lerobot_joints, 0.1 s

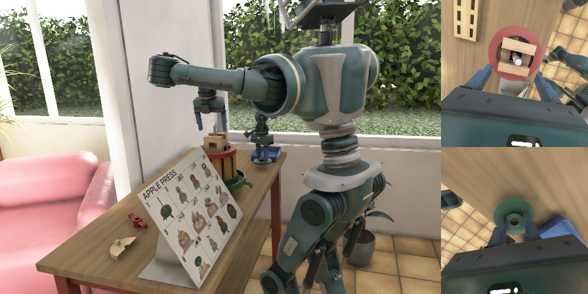R joints 65 34 -93 76 -106 69 -44, 502 -198 57, 0 1 -100, 100 -1 0, 36. L joints 109 51 -110 118 -83 68 5, 419 163 300, 10 -17 -98, -86 -51 0, 90. Torso joints 437. Base. Camera -655 1003 648, 74 -60 -30, -65 -76 -6
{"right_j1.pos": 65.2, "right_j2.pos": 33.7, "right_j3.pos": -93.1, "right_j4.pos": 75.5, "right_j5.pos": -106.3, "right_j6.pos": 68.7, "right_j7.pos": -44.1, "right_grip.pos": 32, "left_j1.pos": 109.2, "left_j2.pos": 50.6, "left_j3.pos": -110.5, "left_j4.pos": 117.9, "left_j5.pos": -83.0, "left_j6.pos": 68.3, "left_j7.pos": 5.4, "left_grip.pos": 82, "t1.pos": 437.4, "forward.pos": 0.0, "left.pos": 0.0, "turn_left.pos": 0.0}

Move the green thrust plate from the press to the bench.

{"right_j1.pos": 65.1, "right_j2.pos": 33.8, "right_j3.pos": -93.1, "right_j4.pos": 75.5, "right_j5.pos": -106.4, "right_j6.pos": 68.5, "right_j7.pos": -44.2, "right_grip.pos": 0, "left_j1.pos": 109.2, "left_j2.pos": 50.7, "left_j3.pos": -110.5, "left_j4.pos": 118.0, "left_j5.pos": -83.0, "left_j6.pos": 68.3, "left_j7.pos": 5.4, "left_grip.pos": 82, "t1.pos": 437.6, "forward.pos": -0.2, "left.pos": 0.1, "turn_left.pos": 0.0}
